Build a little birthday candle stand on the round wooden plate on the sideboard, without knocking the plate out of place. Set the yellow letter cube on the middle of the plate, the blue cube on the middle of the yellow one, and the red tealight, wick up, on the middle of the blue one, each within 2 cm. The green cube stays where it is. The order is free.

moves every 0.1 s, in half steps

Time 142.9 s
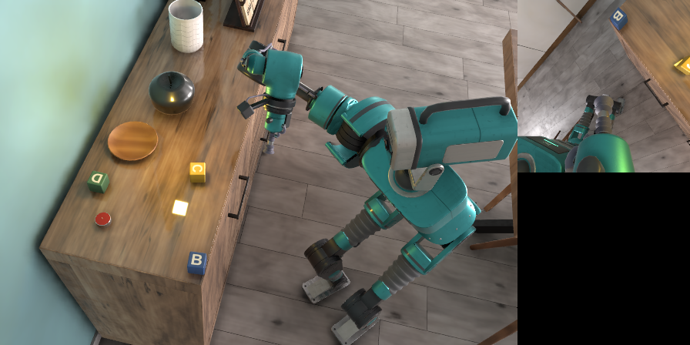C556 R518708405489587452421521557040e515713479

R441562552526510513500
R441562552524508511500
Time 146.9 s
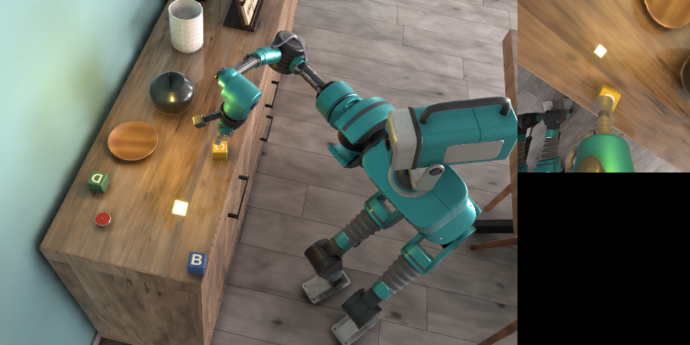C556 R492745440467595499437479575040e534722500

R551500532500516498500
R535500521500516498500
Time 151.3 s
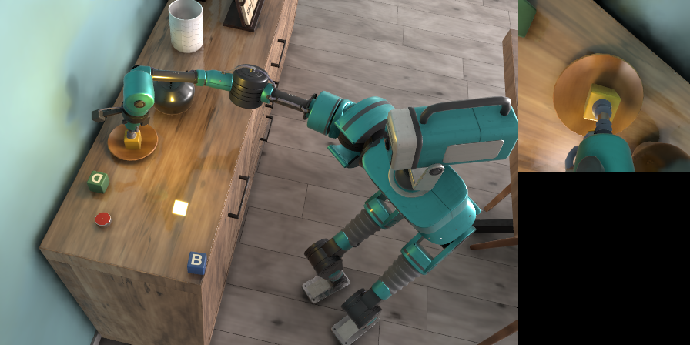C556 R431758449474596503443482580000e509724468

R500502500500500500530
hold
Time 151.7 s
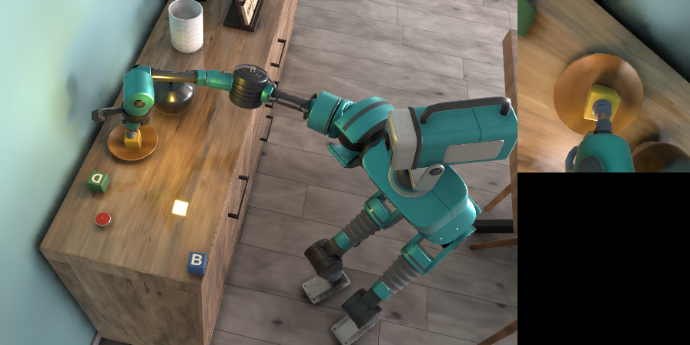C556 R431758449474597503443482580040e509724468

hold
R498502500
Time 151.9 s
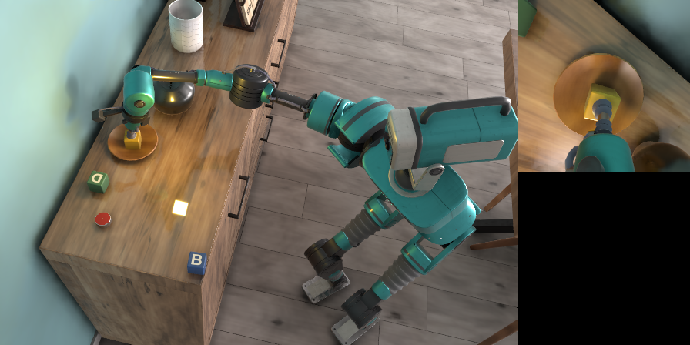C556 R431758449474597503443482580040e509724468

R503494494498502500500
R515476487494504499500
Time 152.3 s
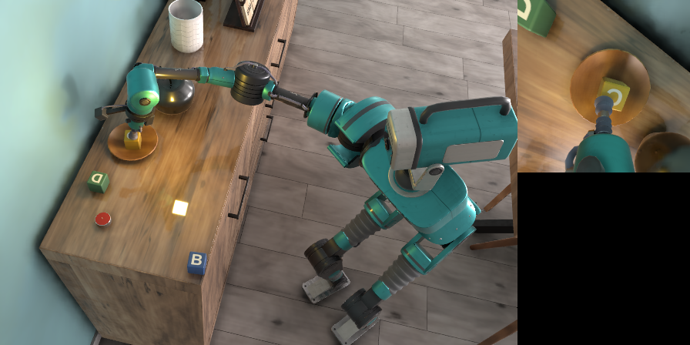C556 R436753444474596499446486583040e510723471

R557466427490508498500
R560474418490508498500
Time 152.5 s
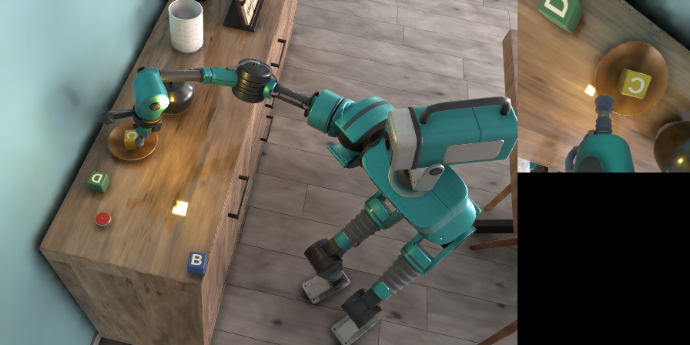C556 R442749435474597497448489585040e511723473

R563482414492506498500
R564488412492506498500
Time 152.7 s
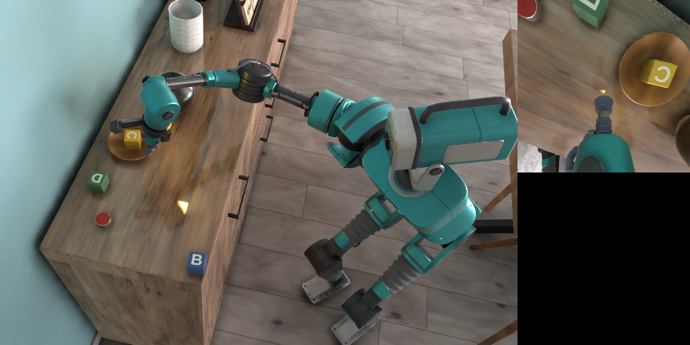C556 R449747425474596495450491586040e511723473

R562490410492506498500
R562490410490506498500
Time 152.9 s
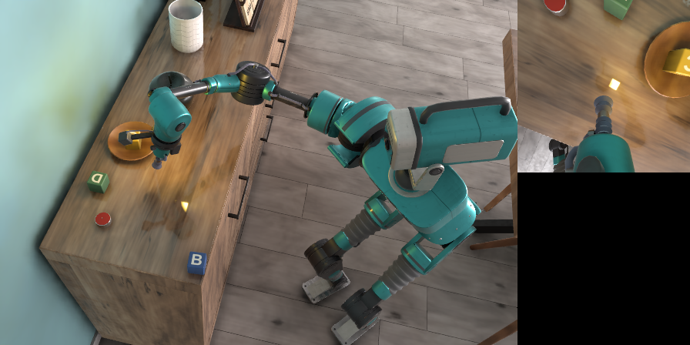C556 R456746415474596492452494588040e510723471

R562490410490508498500
R562490412490508498500
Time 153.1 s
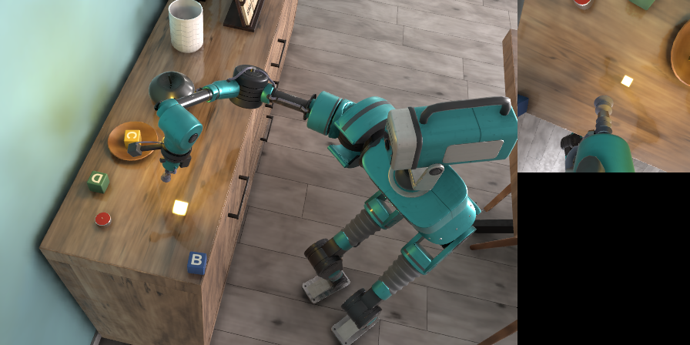C556 R462745405474596490455497589040e509724468

R562490412490506498500e487494463
R562490412492506498500
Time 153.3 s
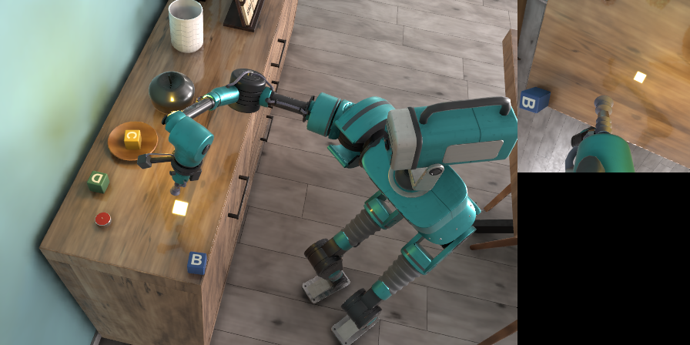C556 R467744398474596487457500590040e507723464

R562490412492506498500
R562492410492506498500
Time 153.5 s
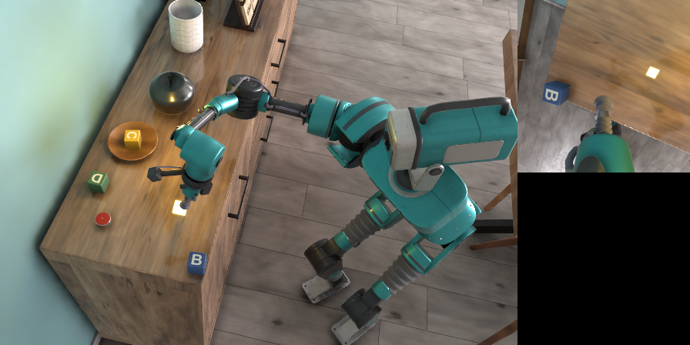C556 R474743388474595486459503591040e506723458

R560496412492506498500
R557500413492506498500
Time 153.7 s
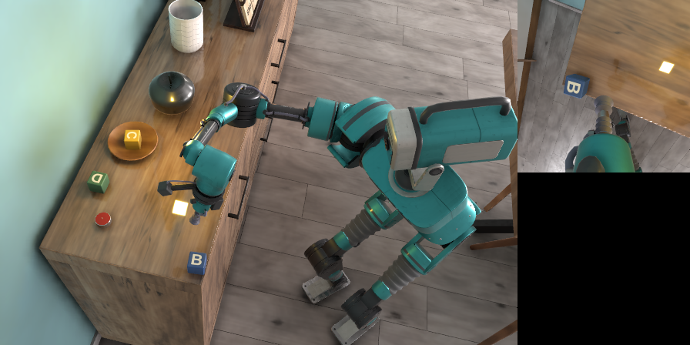C556 R481743378474595484461505592040e504723451

R547506425492506498500
R531516445492506498500
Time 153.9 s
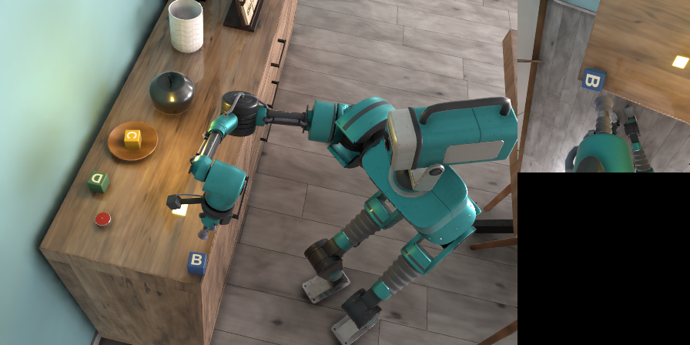C556 R487744368474595481464509593040e503723444

R514516468492504498500
R505508487
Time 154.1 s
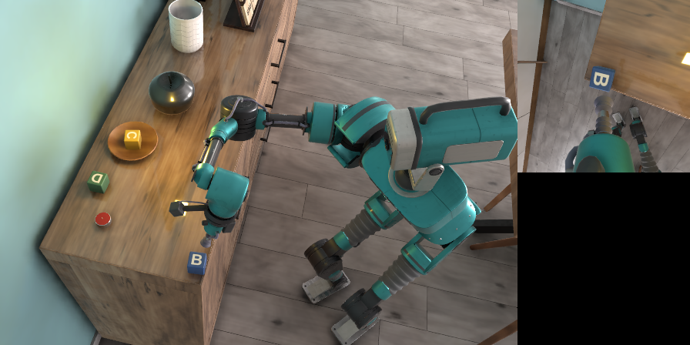C556 R488745365474594479466511593040e503724442

hold
hold
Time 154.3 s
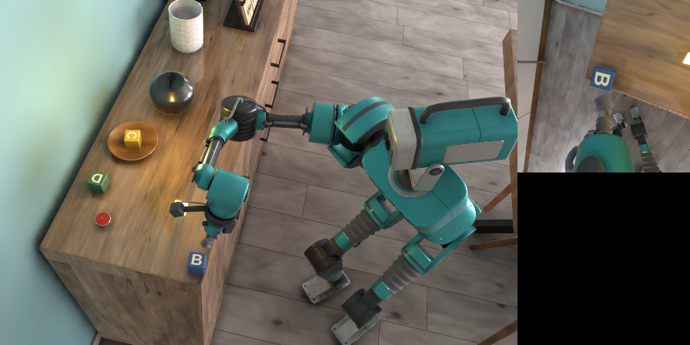C556 R488745365474594479466511593040e503724441

R493524495500500500460
R486548489
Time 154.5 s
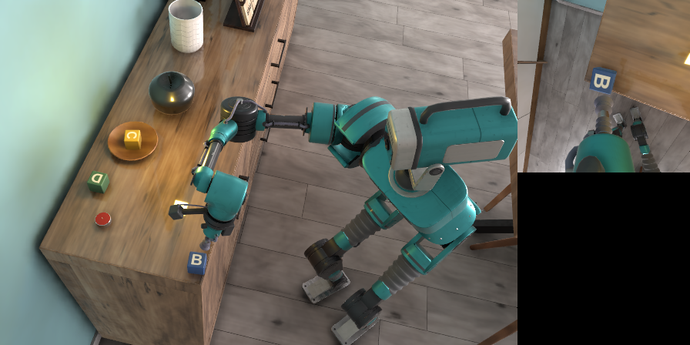C556 R487747365474594479466511593040e503725441

R484550487
R486540489
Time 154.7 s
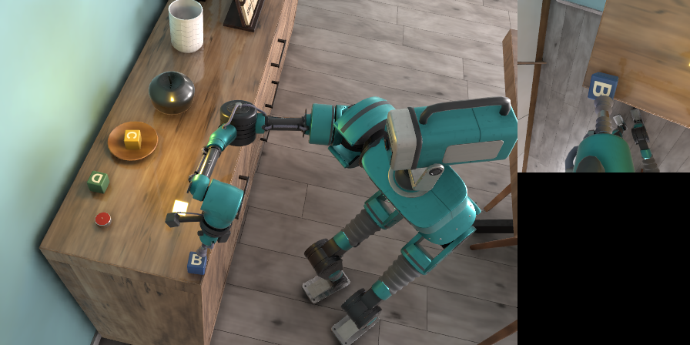C556 R486753363474594479466511593000e503728441

R486528489
R486522489
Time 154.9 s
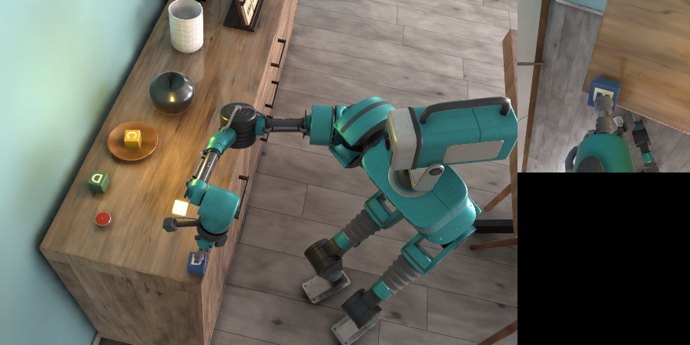C556 R484757362474594479466511593000e503729440

R486518487
R486514489
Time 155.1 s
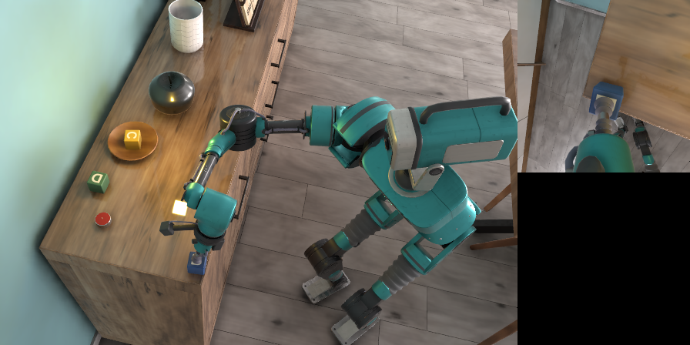C556 R482759361474594479466512593000e503730439

R491510494
R496502499
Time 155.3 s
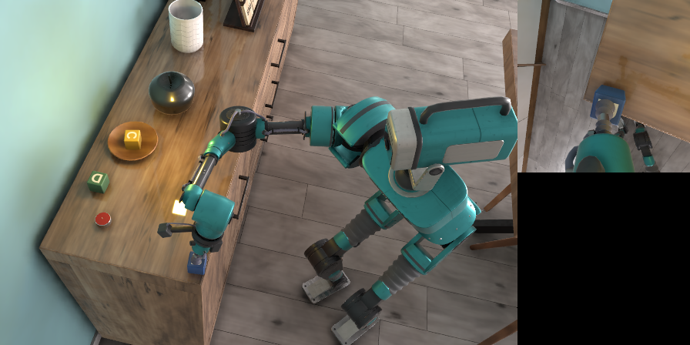C556 R481759360474594479466511593000e503731438

R499478504
R496456509
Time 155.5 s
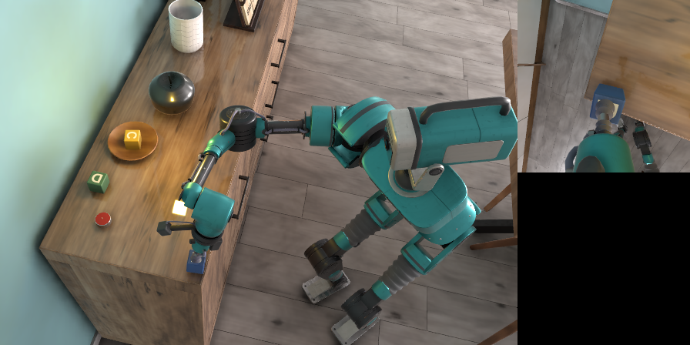C556 R481756361474594479466511593000e503730438

R490440522
R485442534
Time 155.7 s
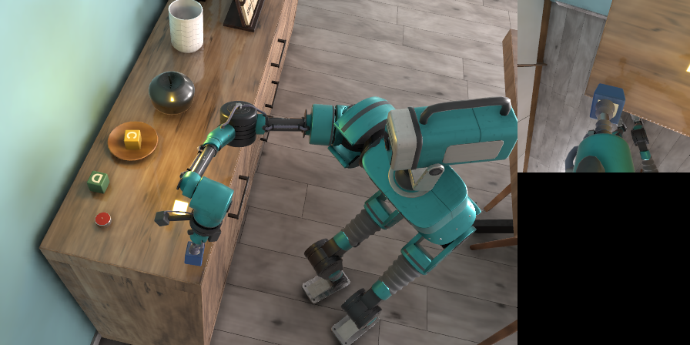C556 R480749364474594479466512593000e503727439

R489464524
R496488509
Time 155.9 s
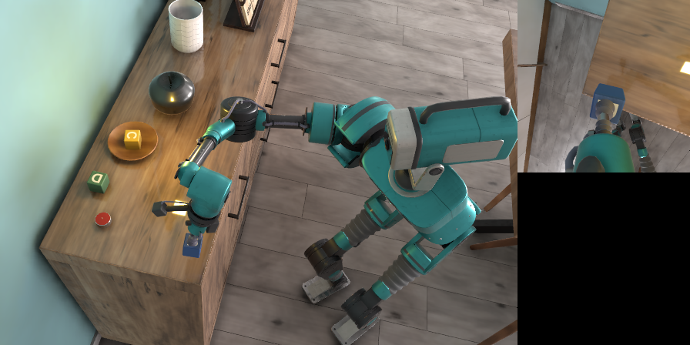C556 R479746366474594479466512593000e503725441

hold
hold
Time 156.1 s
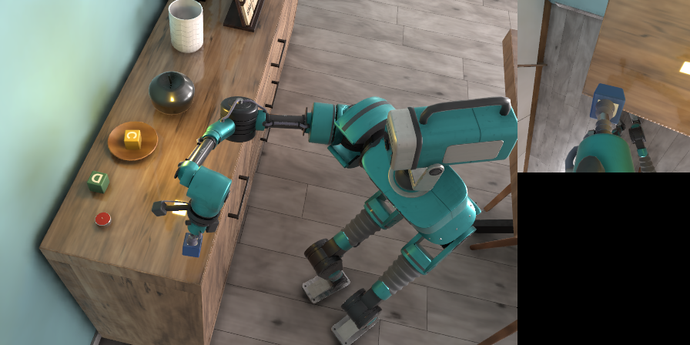C556 R479746366474594479466511593000e503725441

R483496527500508500500
R465492556500514500500e502490543
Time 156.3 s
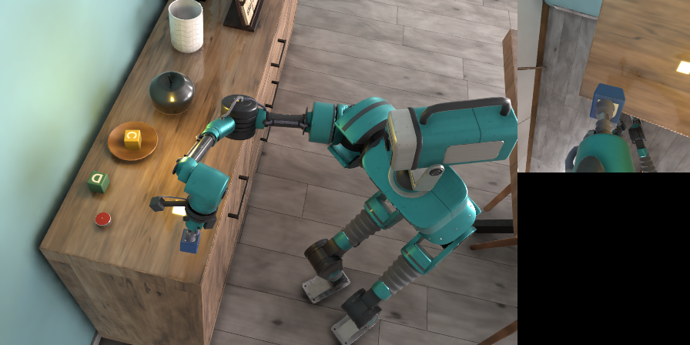C556 R476746370474594480469511595000e503725443

R452492578500518498500
R449492588501522496500
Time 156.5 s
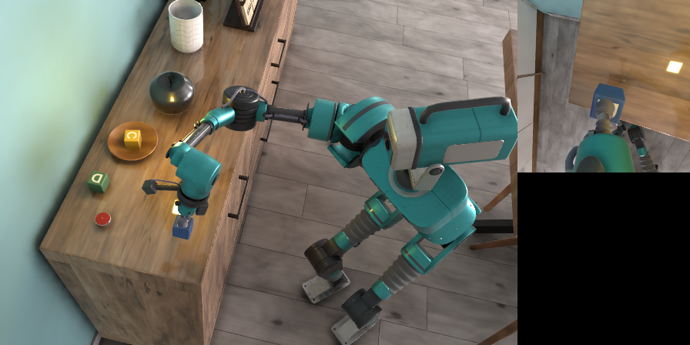C556 R473745377473595482474511596000e504724449

R446490591503524496500
R444488593502524498500
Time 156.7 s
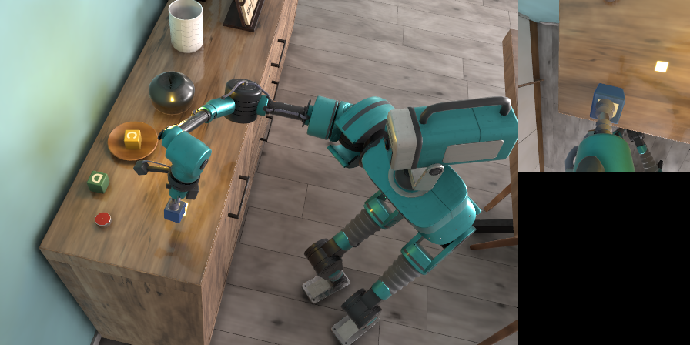C556 R465744389473595485486511598000e505723455

R444488593502524498500
R444490593502522498500
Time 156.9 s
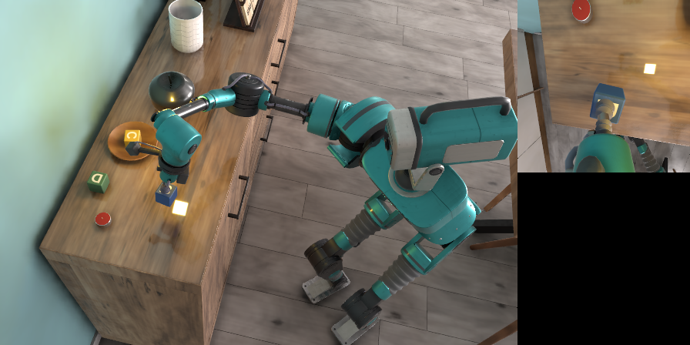C556 R461743397473596488492511599000e506723460

R444490593502522498500
R444490593502524498500
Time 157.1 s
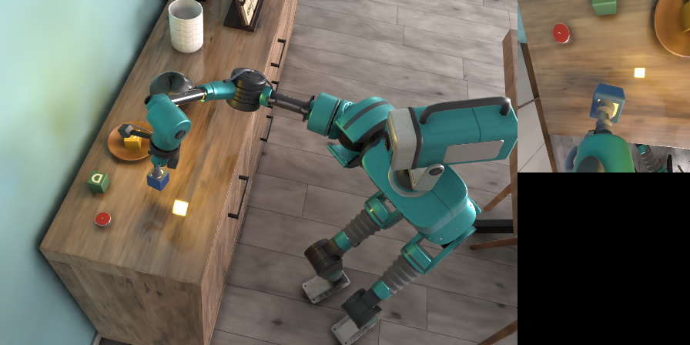C556 R454742408473596491501510600000e507722464

R443490595502524498500
R444490593502522498500
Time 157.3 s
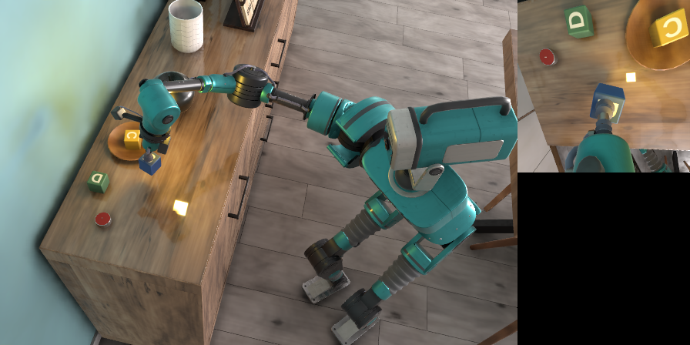C556 R448741418474596494510509599000e508721466

R444490593502518498500
R445492593502516498500
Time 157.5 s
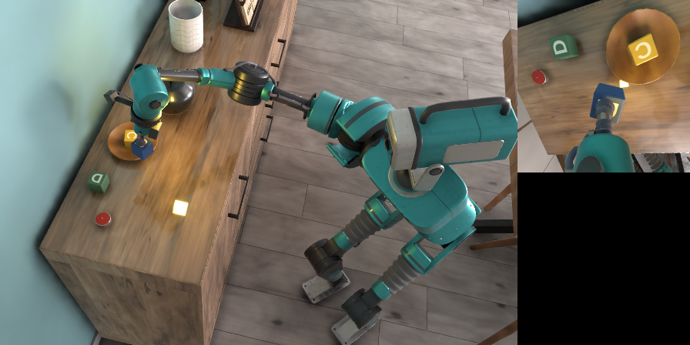C556 R441739432475597497519508598000e509720467

R446496589502518500500
R450502582502522500500
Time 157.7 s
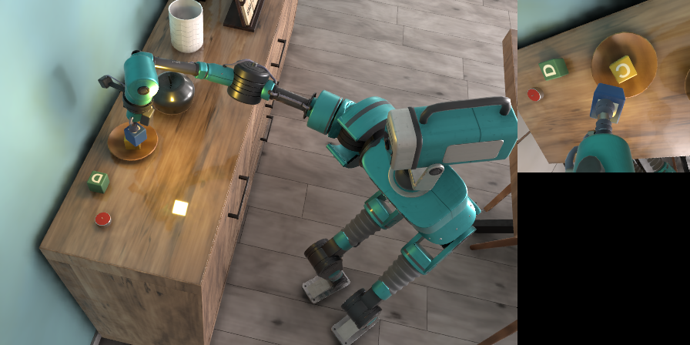C556 R436739439476597498524508597000e508718466

R462510560502522498500
R474520538502520498500
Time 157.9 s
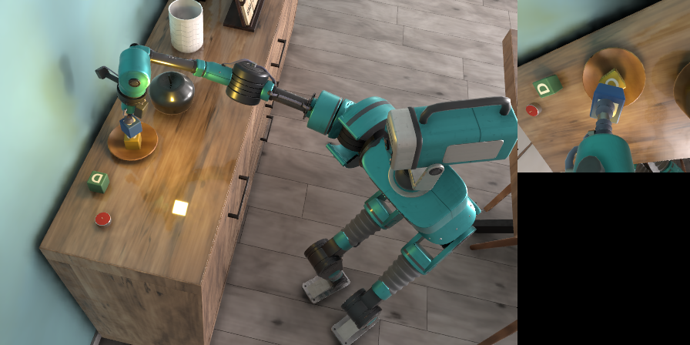C556 R432740447477597500532507594000e508716464

R486530518502516500500
R495536503502508500500
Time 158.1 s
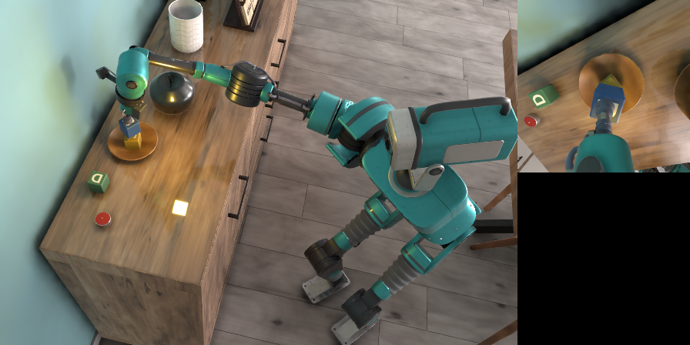C556 R431745449478597503539506592000e507717463

R500530498
R500520498
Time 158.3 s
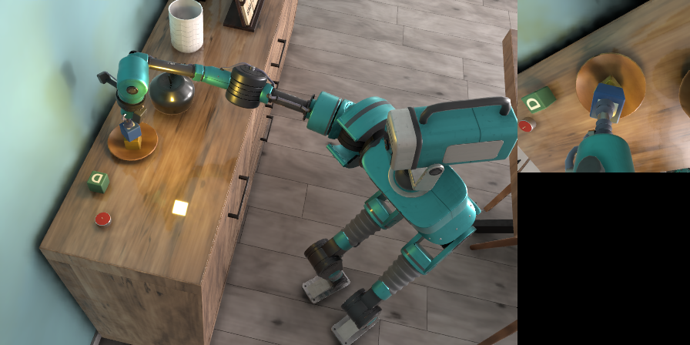C556 R431747449478597503539506592000e507718463

R500510500
hold
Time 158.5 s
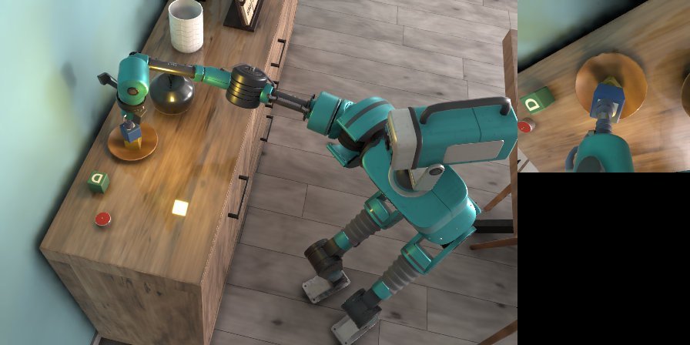C556 R431748449478597503539506592000e507719464

hold
R500504500500502500530
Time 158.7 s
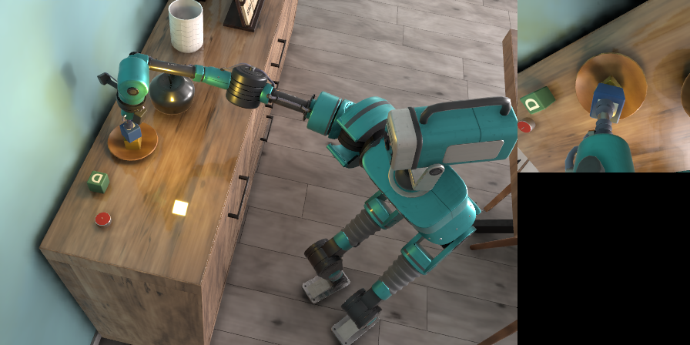C556 R431748449478597503539506592000e507719464

hold
hold
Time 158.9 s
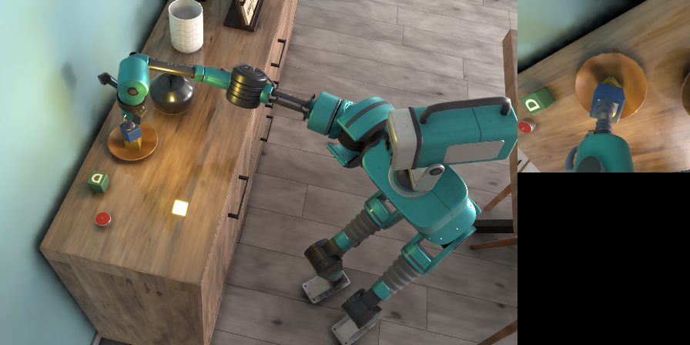C556 R431748449478597503540506592040e507719464

hold
R500502502
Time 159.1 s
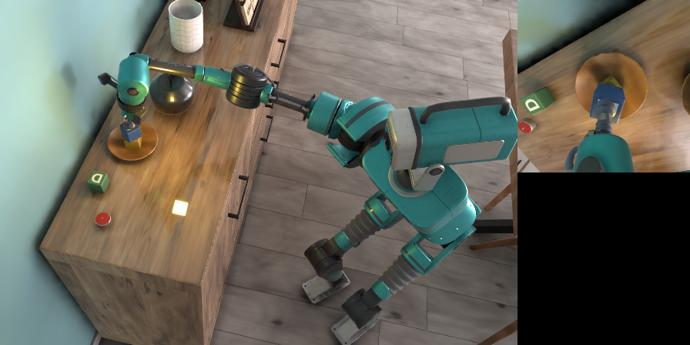C556 R431748449478597503540506592040e507719464

hold
R501494496500498502500
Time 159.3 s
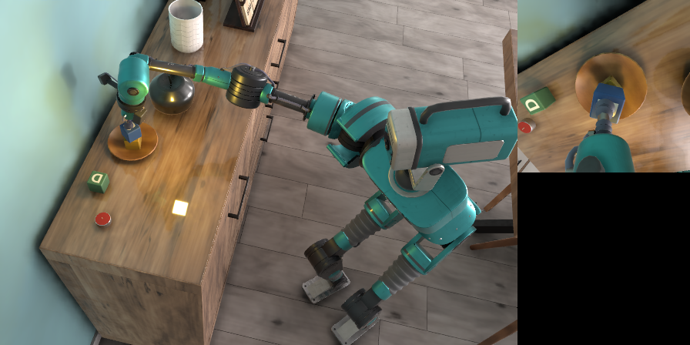C556 R431748449477597503539506592040e507719464

R504480489499494504500
R508472469497492507500
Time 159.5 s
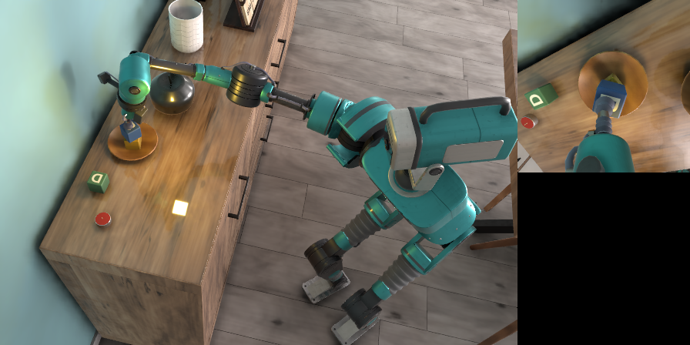C556 R431745447475597502537508593040e508719465

R509474443494490509500
R507484420494490509500
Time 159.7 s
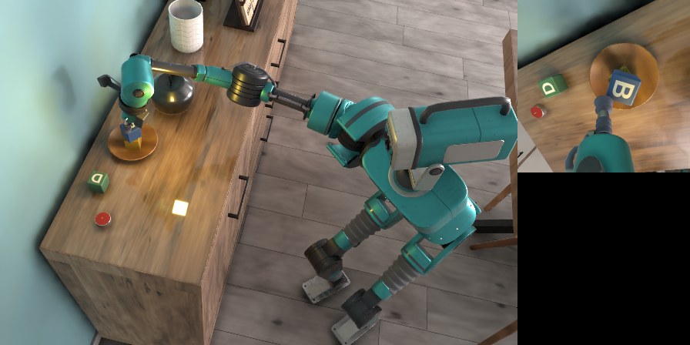C556 R432743440472596499533511594040e508719465

R505496407497492507500
R504504403497492506500
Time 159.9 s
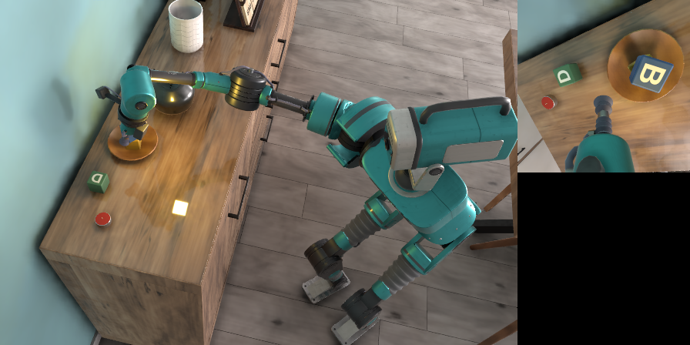C556 R433743429469595497530513595040e507720462

R503510401497494506500
R501514400497494507500
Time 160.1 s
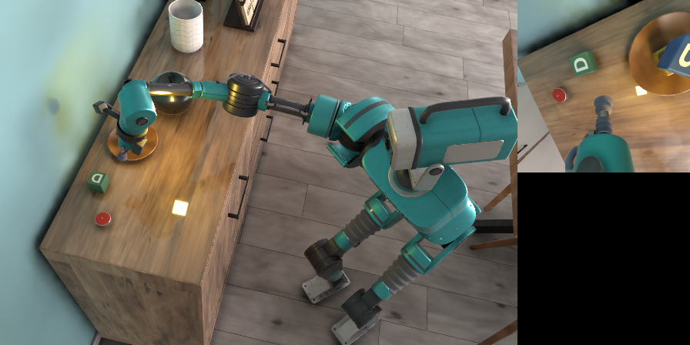C556 R433744421468595496528514595040e505720457

R500516402497494507500
R500518404495492507500
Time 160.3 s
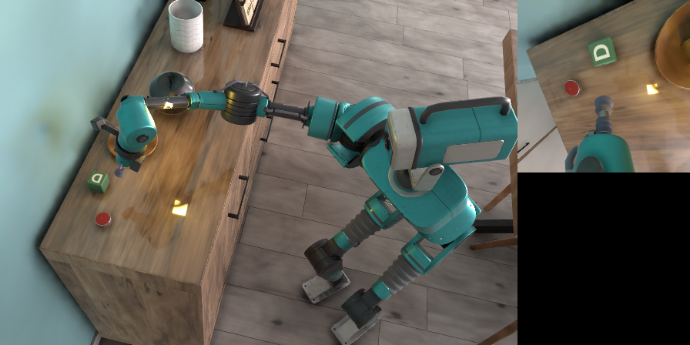C556 R433745410465594494525516595040e504721451

R500522406495492507500
R495524422497492507500
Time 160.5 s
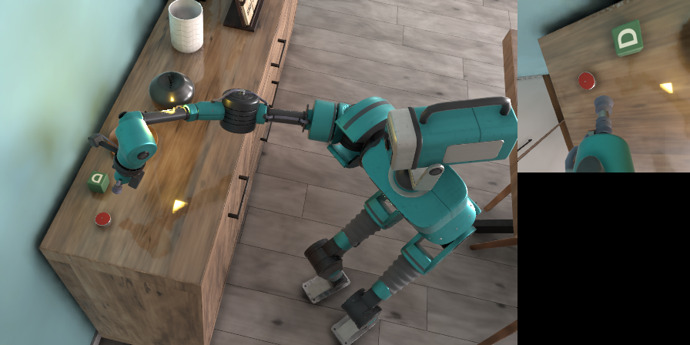C556 R432748397463592490521519596040e503722445

R492526446497490507500
R494522468497492507500
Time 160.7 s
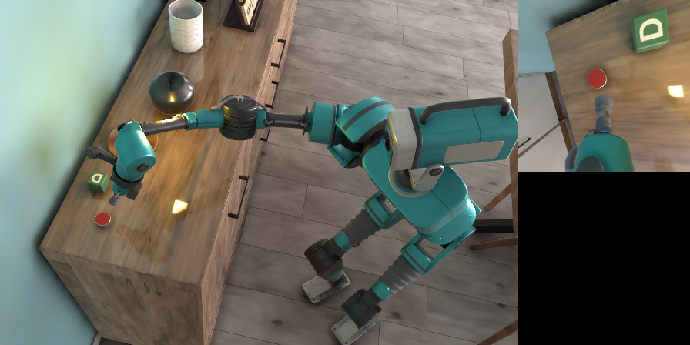C556 R431751392461591488517520596040e503723441

R496510487
hold
